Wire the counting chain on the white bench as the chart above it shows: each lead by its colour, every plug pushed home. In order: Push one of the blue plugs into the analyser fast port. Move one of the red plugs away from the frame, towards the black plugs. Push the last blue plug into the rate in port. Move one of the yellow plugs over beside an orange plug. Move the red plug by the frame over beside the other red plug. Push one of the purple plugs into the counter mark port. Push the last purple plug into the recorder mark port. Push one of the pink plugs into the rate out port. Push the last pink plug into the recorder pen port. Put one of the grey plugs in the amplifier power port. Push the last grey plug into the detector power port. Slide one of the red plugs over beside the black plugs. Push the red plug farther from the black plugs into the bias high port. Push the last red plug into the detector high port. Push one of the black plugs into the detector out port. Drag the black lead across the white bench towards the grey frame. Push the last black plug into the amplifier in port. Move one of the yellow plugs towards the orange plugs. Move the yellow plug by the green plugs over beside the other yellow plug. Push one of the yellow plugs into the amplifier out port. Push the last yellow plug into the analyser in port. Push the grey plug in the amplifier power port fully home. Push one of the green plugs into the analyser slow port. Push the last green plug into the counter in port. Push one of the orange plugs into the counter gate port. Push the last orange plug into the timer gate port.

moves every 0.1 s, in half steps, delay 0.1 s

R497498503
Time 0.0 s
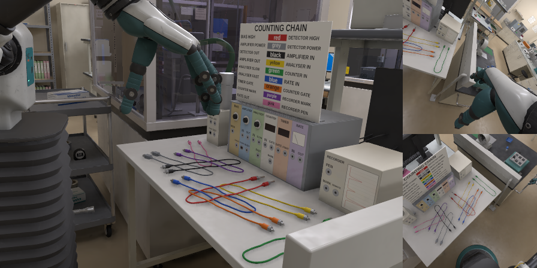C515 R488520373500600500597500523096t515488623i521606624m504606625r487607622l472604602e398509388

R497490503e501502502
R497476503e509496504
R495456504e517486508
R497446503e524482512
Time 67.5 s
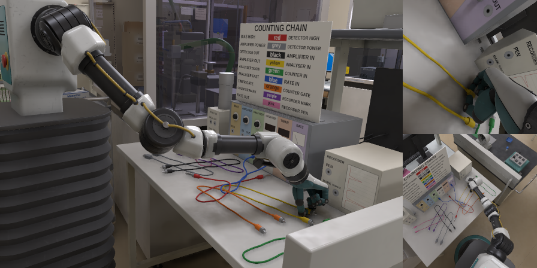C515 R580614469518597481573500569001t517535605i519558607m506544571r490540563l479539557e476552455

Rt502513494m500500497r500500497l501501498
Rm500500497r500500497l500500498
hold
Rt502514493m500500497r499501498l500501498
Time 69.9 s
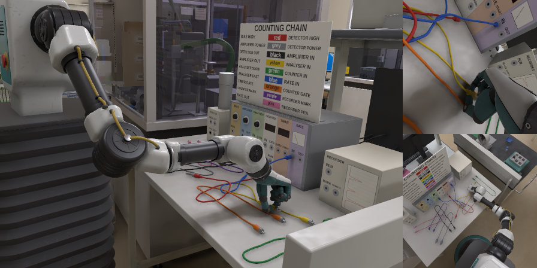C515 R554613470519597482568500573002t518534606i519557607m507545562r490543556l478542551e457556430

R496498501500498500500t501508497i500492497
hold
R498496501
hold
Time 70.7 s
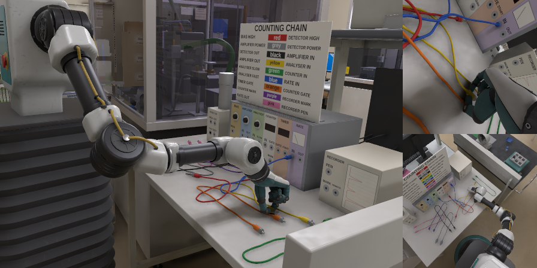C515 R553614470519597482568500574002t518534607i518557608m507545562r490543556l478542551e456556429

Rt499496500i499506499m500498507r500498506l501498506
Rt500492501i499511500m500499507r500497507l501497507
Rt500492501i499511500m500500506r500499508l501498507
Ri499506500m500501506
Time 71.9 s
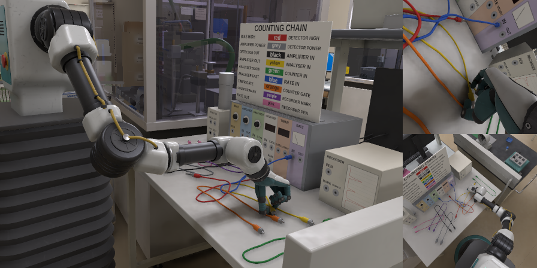C515 R554613470519597482568500574016t517525606i517569608m507544574r490540566l479539559e456555428

R498468501
R498460501
R498460501
R496466501
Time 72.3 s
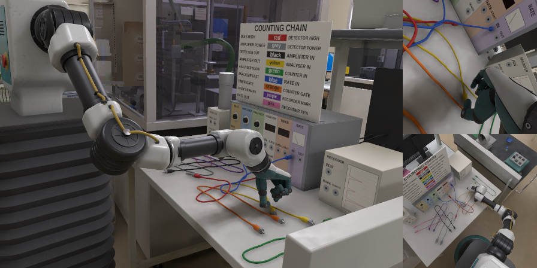C515 R554607470519597482568500574016t517525606i517569608m507544574r490540566l479539559e457553426

R497474503
R499484502
hold
hold
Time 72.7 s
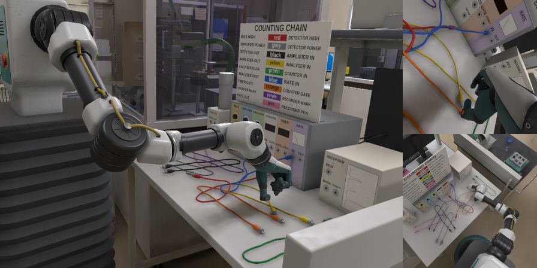C515 R553603470519597482568500574016t517525606i517569608m507544574r490540566l479539559e458549423

hold
hold
hold
B500501499
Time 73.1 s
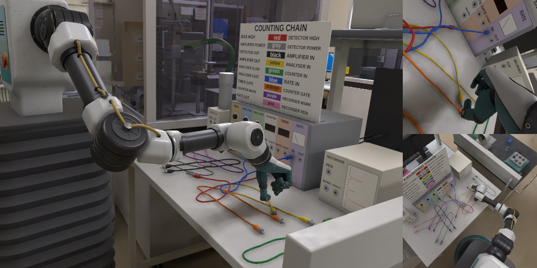C515 R553603470519597482568500574016t517525606i517569608m507544574r490540566l479539559e458549423

B501510495
B502524487
B504539478
B505550472
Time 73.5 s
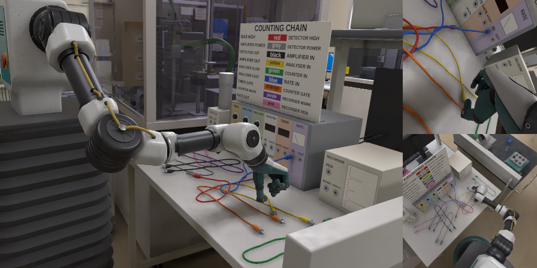C515 R550604470518597482570500572016t517525606i517569608m507544574r490540566l479539559e454549425

B505556469
R499498502498500501500 B505555470
B505548473
B504537479
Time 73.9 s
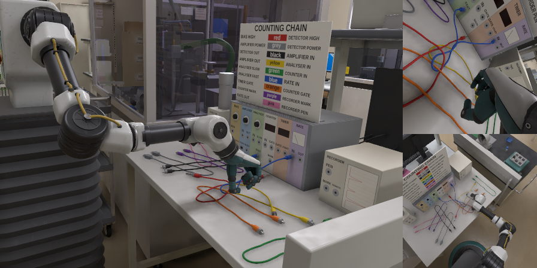C515 R532602478517596479576501566016t517525606i517569608m507544574r490540566l479539559e435549439

B502521488
hold
hold
hold
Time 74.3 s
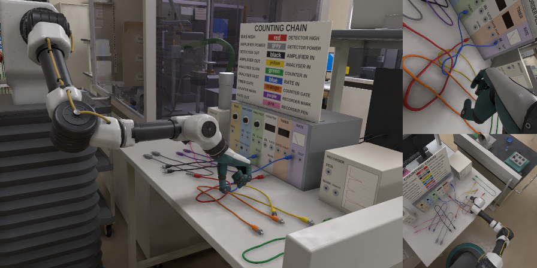C515 R528603479516596479578501563016t517525606i517569608m507544574r490540566l479539559e427549446

hold
hold
hold
hold
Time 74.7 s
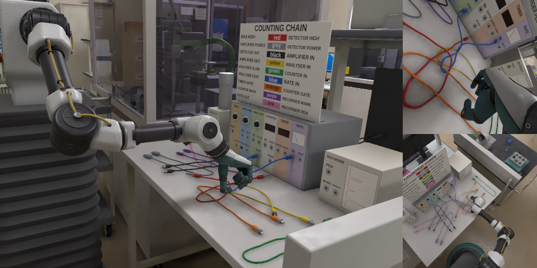C515 R528603479516596479578501563016t517525606i517569608m507544574r490540566l479539559e427549446

hold
hold
hold
hold
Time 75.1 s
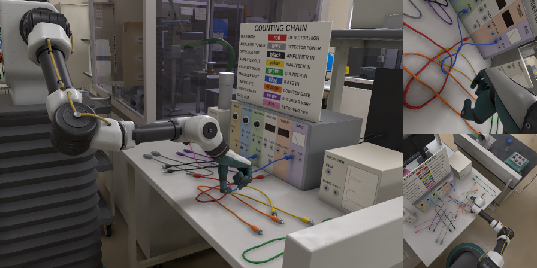C515 R528603479516597479578501563016t517525606i517569608m507544574r490540566l479539559e427550446

hold
hold
hold
hold
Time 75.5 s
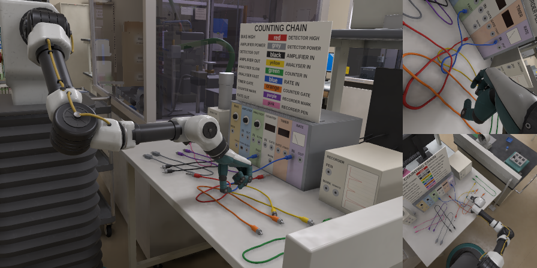C515 R528603479516596479578501563016t517525606i517569608m507544574r490540566l479539559e427550446

hold
hold
hold
R502494508502506499500
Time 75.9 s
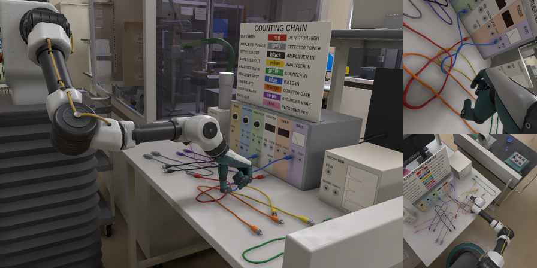C515 R528603479516597479578501563016t517525606i517569608m507544574r490540566l479539559e427550446

R504488513506514500500
R509482524510526499500
R513476532514534498500
R520468540518544497500
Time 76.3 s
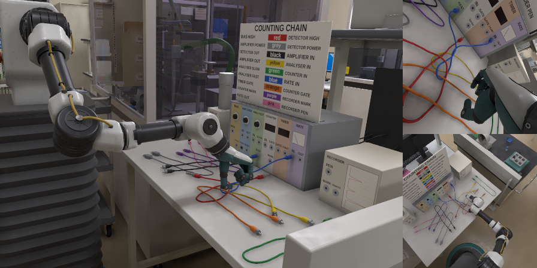C515 R530601482514597482585498553016t517525606i517569608m507544574r490540566l479539559e428552449

R521460544520552496500
R522458548522556496500
R520458546523556493500
R517462545523556493500
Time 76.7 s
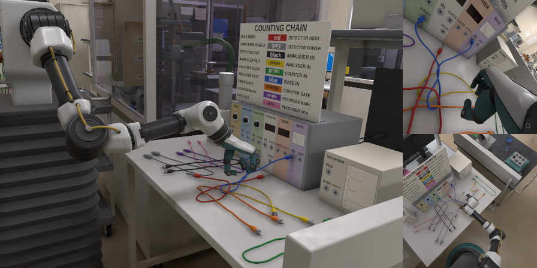C515 R534594491512599492598490519016t517525606i517569608m507544574r490540566l479539559e430559460

R513466544525556493500
R511472545524554491500
R510478547526554490500
R509484552528552490500
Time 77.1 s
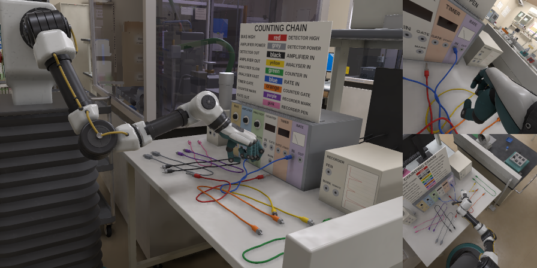C515 R537588500517598505596485478016t517525606i517569608m507544574r490540566l479539559e432565474

R508488556528552490500
R508492562528552490500
R509496568530552489500
R508498571530552489500
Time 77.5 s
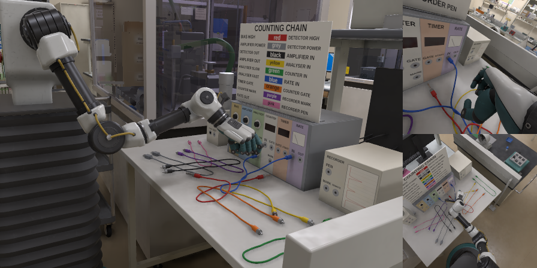C515 R540586512528595517580487442016t517525606i517569608m507544574r490540566l479539559e433568492

R504500570528550490500
R502500566526546488500
R500502556522538489500
R499500540516528491500
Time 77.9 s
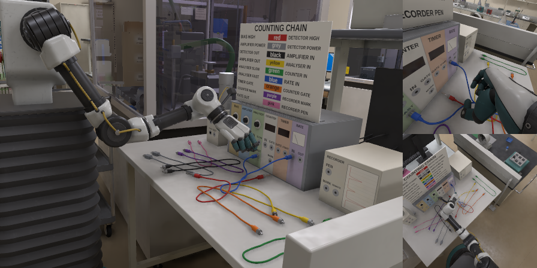C515 R542586526542588523555496417016t517525606i517569608m507544574r490540566l479539559e434568510

R497498524511518495500
R497496511505508496500
hold
R498498501
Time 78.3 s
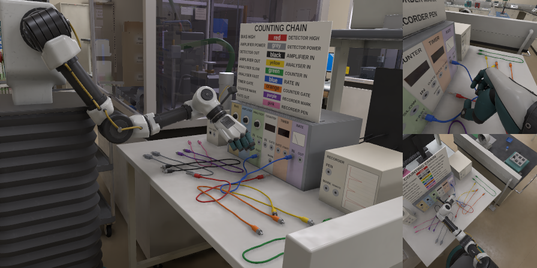C515 R542587531547585524545500411016t517525606i517569608m507544574r490540566l479539559e434566517

hold
hold
R515500500
R535506500502498499500
R558514500
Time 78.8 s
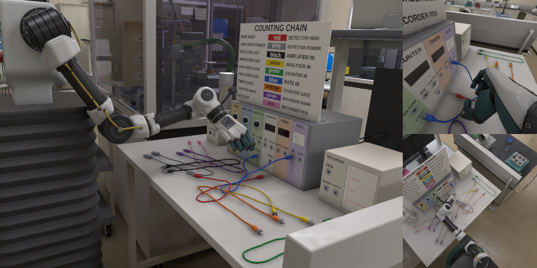C515 R543587531547585524546500411016t517525606i517569608m507544574r490540566l479539559e435566517

R565524500500498500500
R549544498500498500500
R523566500
R504580499
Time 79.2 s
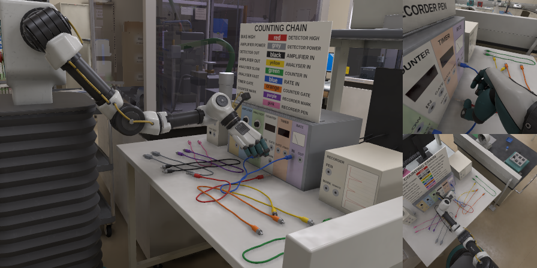C515 R555593531546585525547500412016t517525606i517569608m507544574r490540566l479539559e444560518

R498580501
R496570501
R496554501
R496536501
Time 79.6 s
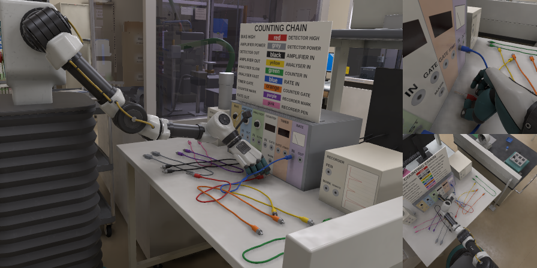C515 R556609530546585525547500412016t517525606i517569608m507544574r490540566l479539559e445558519

R496520501
R496508501
hold
hold
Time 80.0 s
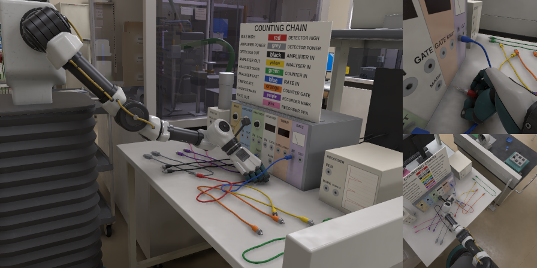C515 R556614530547585525547500412016t517525606i517569608m507544574r490540566l479539559e446557519

Rt500505500i501495500
R496504501
Ri501495500
Ri500495500
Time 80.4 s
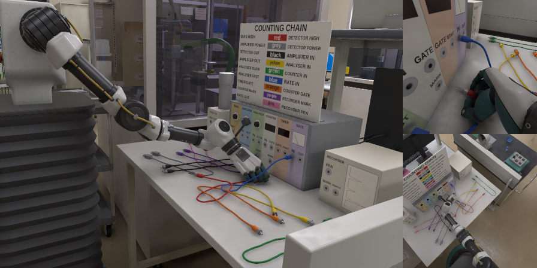C515 R556614530546585525547500412011t518528606i518565608m507544574r490540566l479539559e446557520

Rt500501500i500495500
Rt500502500i500495500
Rt500503500i501495500
Rt500504500i500501500
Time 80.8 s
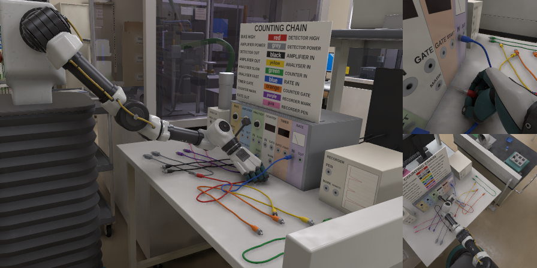C515 R556614530546585525547500412006t518531606i518560608m507544574r490540566l479539559e446557520

hold
Rt500505498i501494497m500500499r500500499
Rt501510495i502487494m500500497r500500497l500500498
Rt501514492i503483491
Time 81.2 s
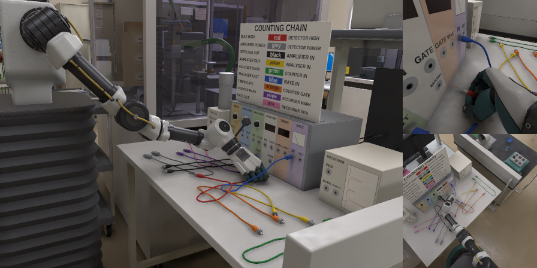C515 R556614531546585525547500412003t518534606i518560608m507544574r490540566l479539559e446557520

Rt501515492m500500497r500500497l500500497
R496502501m500500497r500500497
Rt502515492i503485491m500500497l501501498
Rm500500497r500500497l501501498
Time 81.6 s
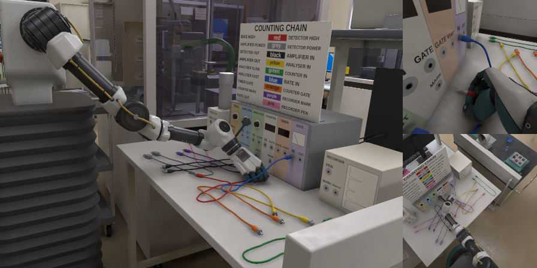C515 R556615531546585525547500412001t518535606i519557607m507544570r491540562l479539556e446557520

Rm500500497l500501498
Rm500500497r499500497l500500498
hold
Rm500500497r500501498l500501498
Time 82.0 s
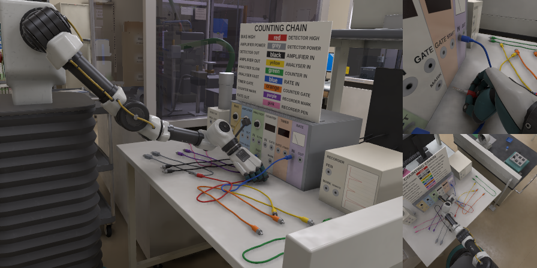C515 R556615531547585525547500412001t518535606i519557607m507544565r490540559l479540553e446557520

hold
hold
Rm500501499r499501499l500501499
R496500499
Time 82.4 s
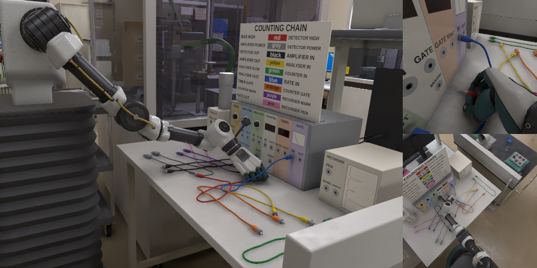C515 R556615531547585525547500412001t518535606i519557607m507544563r491541557l479541551e446557519

R494494500500500500500
R494486500r500502499
R492470500500496500500
R491454498500494500500t501511495i502488494
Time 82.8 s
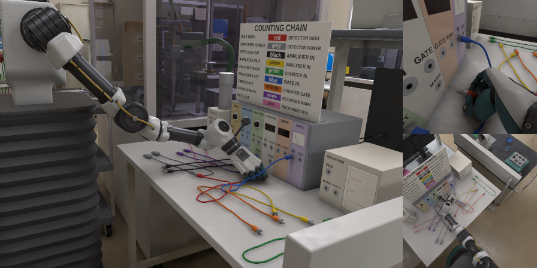C515 R556613531546585525547500412001t518535606i518557607m507545562r490542556l478542551e446558519

R482442497500486500500t500506497i501492497
R477436498500476500500
R465440500500462500500
R456448500500452500500t501508496i502491495
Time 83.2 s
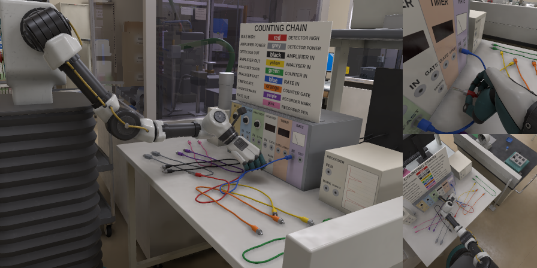C515 R552603530543585531558500419002t518534606i518557608m507545562r490543556l478542551e440563515

R448464501500444500500
R446476501500440500500t501509495i502489494
R442486502500438500500t501511495i502488493
R440488503500438500500t501513494i503486492
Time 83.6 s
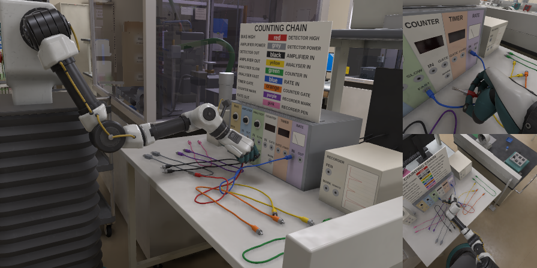C515 R542596531528585545585500447002t518534606i518557608m507545562r490543556l478542551e432570502

R440490501502438499500t501514493i503485491
R442492500502436499500t502516492i503484490
R441496498500436500500
R443500496501436502500t503516491
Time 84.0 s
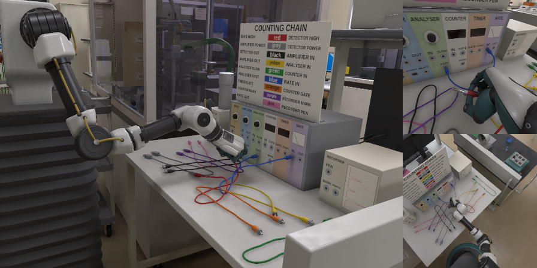C515 R529595532507585552599500488001t517534606i519557608m507545562r490543556l478542551e426571484

R443506490501436502500
R446510485501436502500
R446514480501438502500
R448516478501440502500
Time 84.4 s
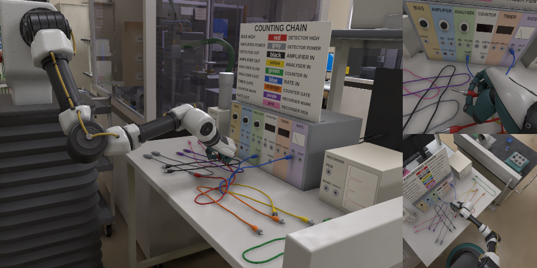C515 R517597529483585549595500532001t517534606i520557608m507545562r490543556l478542551e427565468

R448518478501440502500
R450518477500438500500
R452524479500438500500
R455528480500442500500
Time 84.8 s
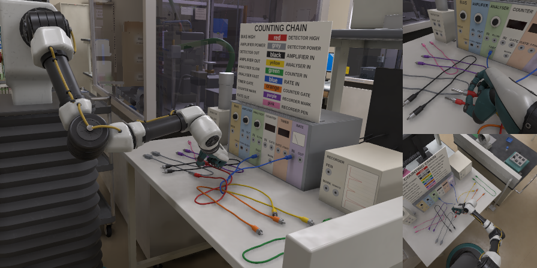C515 R505601525464585538572500569001t517534606i520557608m507545562r490543556l478542551e431559460

R454532484501448502500t503514493i502487492
R456532486501454502500t503515492i502485491
R459532487502466501500t503511494i502489494
R463528486500480500500t501508497i502491496
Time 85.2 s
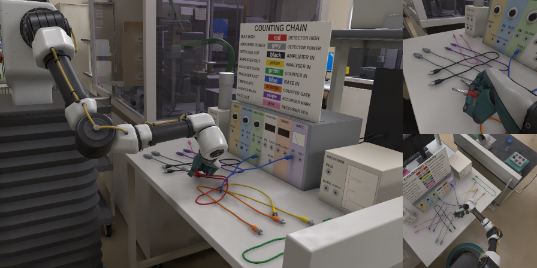C515 R496608521453585523544500590001t517534606i518557608m507545562r490543556l478542551e434559464

R466524489500492500500
R470518490
R479510493
R486506496
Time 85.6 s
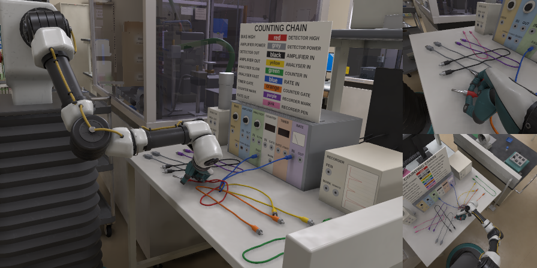C515 R490613518451585521539500592002t517534607i519557609m507545562r490543556l478542551e431560462

hold
hold
Rt502509495i501490494
Rt502507496i501492495m500500501r500500501l500499501
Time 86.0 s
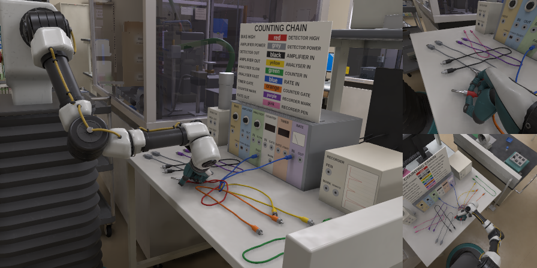C515 R489614518451585521539500592002t517534607i519557609m507545562r490543556l478542551e430560461

Rt501501500i500501498m500499505r500498504l501498503
Rt500494500i499509499m500499509r500497508l501497505
Rt500492501i498511499m499501508r500498505l500499504
Rt500491501i498510499m499500506l500499503
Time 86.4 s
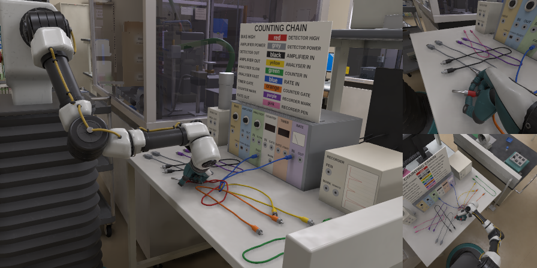C515 R489614518451585521539500592007t517531606i518562608m507544569r490540562l479539555e430560461

Rt500496500i499505500m500499504r500500503l500500502
Rt500498499i500501500m500500501
Rm500500501r500500504l500500502
Rm500500501r500500504
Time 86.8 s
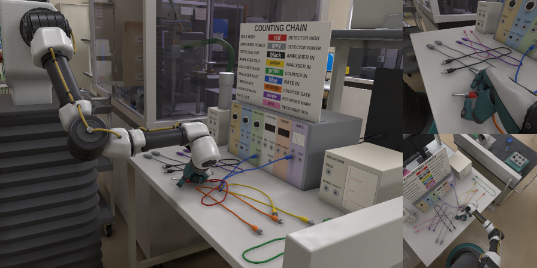C515 R489614518451585521539500592017t517525606i517569607m506544573r490540565l479539557e430560461

Rl500500502
hold
Rm500499501
hold
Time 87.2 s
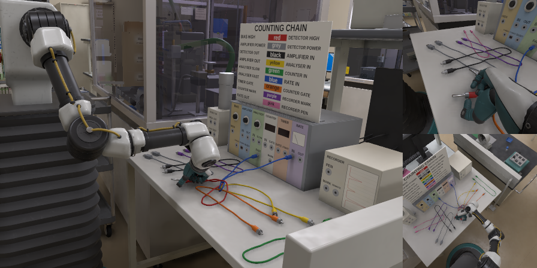C515 R489614518451585521539500592016t517525606i517569607m506544574r490540568l478539559e430560461

R499494502m500499501
R498490501m500500501r499501500
R498478501m500500501
R500468500m500501500r500501499
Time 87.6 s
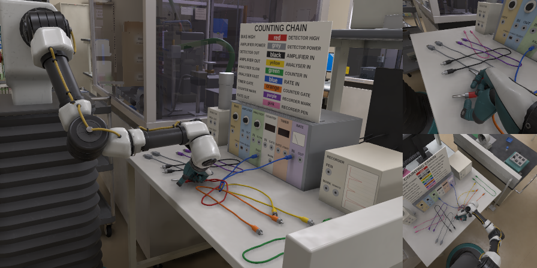C515 R489613518451585521539500592016t517525606i517569607m506543575r490540568l478539559e430559461

R501460502r500500499
R499460502r500500499
R499464502
R496474501
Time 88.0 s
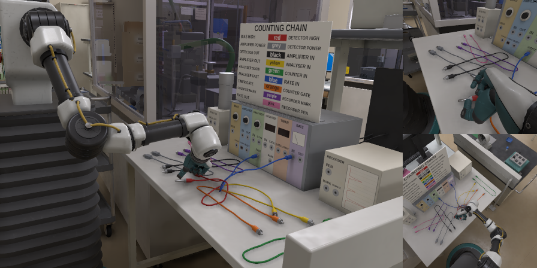C515 R489606518451585521539500592016t517525606i517569607m506544575r490541567l478539559e431557457

R498486501
hold
hold
hold
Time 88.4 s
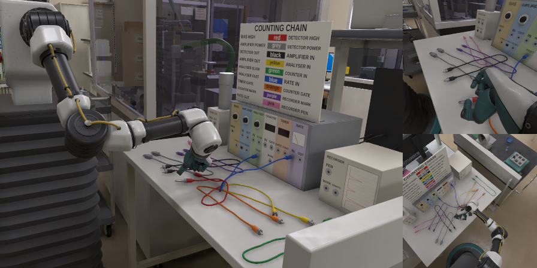C515 R489604518451585521539500592016t517525606i517569607m506544575r490541567l478539559e431555455

hold
hold
B499499502
B497496512
